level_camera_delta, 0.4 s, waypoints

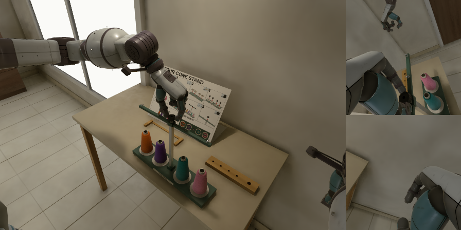R 457 547 344, 0 100 -1, 79 1 61, 20, tips 24 30 133, 25 87 135, 9 54 93. L 2 474 612, 0 100 1, -91 0 41, 10, tips 21 -38 153, 23 -80 154, 9 -56 79. Base. Camera 789, 1 61 79, 100 -1 0

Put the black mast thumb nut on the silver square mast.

R500500500500500500501t500499500i500500500m500500499 L500505499500500500490t502490497i501511497m500501501 B500500500
